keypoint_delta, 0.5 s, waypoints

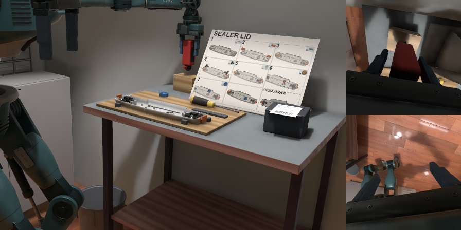R -208 96 701, 0 100 0, -12 0 -99, 110. L 79 212 1604, 0 100 0, 76 -1 -65, 66. Base. Camera 384, 1 30 95, 100 -4 0

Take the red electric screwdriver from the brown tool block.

L500500500452500541548499460 B500500500
